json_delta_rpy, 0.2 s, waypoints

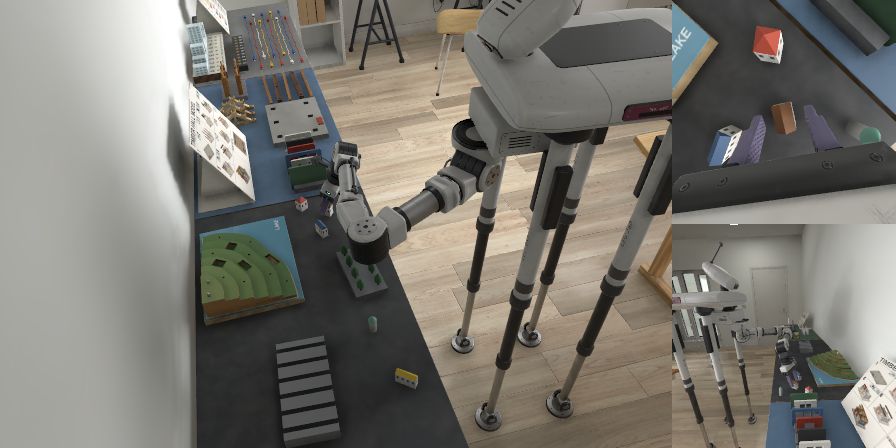R 629 -209 41, 31 -17 -94, -47 -88 0, 50. Base. Camera 637 1021 1084, -2 -74 -68, -99 10 -8

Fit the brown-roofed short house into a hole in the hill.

{"arm": {"position": {"x": 0.0, "y": 0.7, "z": -1.9}, "rotation": {"roll": 0.1, "pitch": 0.1, "yaw": -0.3}}, "base": {"forward": -0.2, "left": 0.0, "turn_left": 0.0}}
